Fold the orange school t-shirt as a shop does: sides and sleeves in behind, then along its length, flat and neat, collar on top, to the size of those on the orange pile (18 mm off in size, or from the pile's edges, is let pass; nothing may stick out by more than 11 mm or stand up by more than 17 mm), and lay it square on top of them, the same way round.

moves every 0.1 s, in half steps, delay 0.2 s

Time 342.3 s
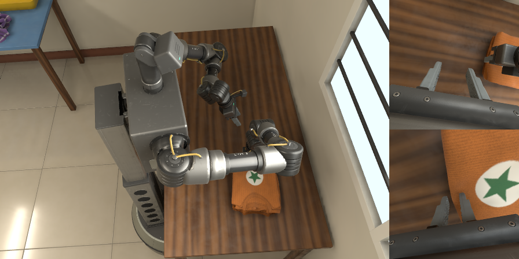C557 R550845422500600500498500400022e564740374 L537813462544589492496493400050e511777533

hold
R500502496
R500502496500500500497
R500502496
R500502496500500500497
R500502496
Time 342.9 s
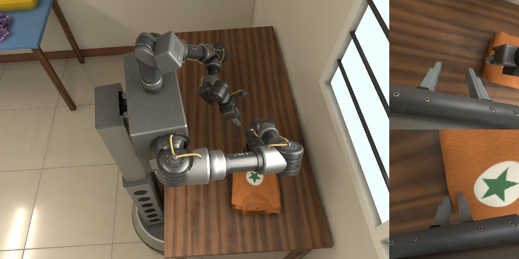C557 R550845421500600499498499400016e564740374 L537813462544589492496493400050e511777533

R500502496502500499497
R499502494
R499502494500500500497
hold
R500502496500500500497
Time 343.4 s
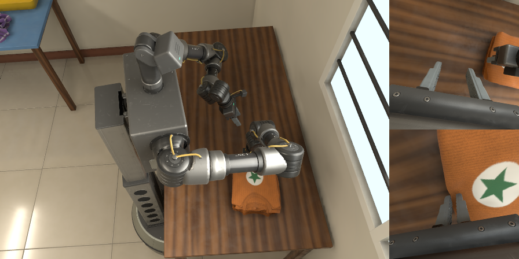C557 R550845420500600500498500400010e564740373 L537813462544589492496493400050e511777533

hold
hold
hold
hold
R499504498498500501506
hold
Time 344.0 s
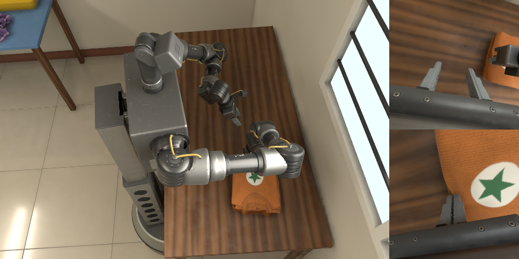C557 R550845420500600500498500400002e564740372 L537813462544589492496493400050e511777533

hold
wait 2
R499500498
R500498500
R500498500
R500498500
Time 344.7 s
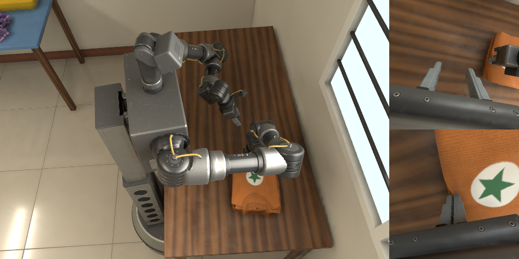C557 R550845420500600500499500400002e564740373 L537813462544589492496493400050e511777533

R499498503
hold
R500500504
R501502506
R501502508
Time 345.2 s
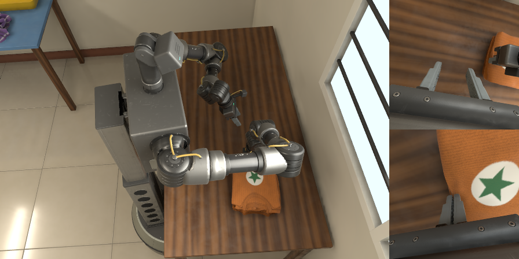C557 R550844420500600499498499400002e564740373 L537813462544589492496493400050e511777533

R500500509
R499500507
R501500506
R501500506
R500500504
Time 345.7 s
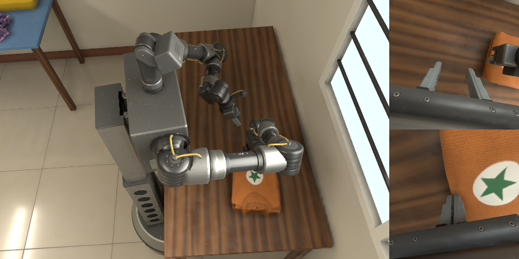C557 R550844422500600499499499400002e564740375 L537813461544589492496493400050e511777533

hold
hold
R501500502
R500500504
R501500506
R500500504
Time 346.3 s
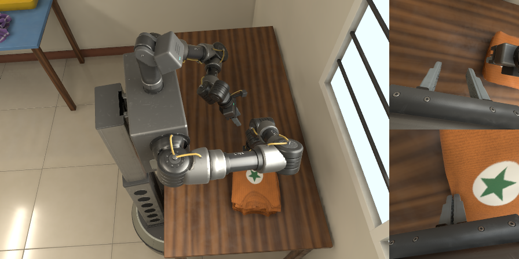C557 R550844423500600499498499400002e564740375 L537813461544589492496493400050e511777533

R499502503
hold
hold
hold
R500500504502500499510
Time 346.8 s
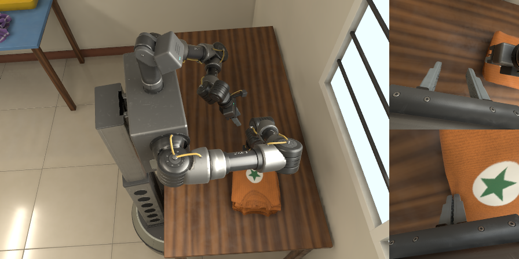C557 R550845424500600499498499400002e564740376 L537813461544589492496493400050e511777533

R501500506502500499514
R501500506
R501500506500500500514
R499500507
R499500507500500500507
R500500504
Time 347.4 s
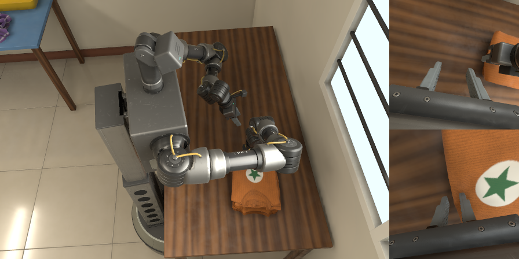C557 R550845425500600500498500400023e564740377 L537813462544589492496493400050e511777533

R500500504
hold
R501498502
R500490500
R500482500
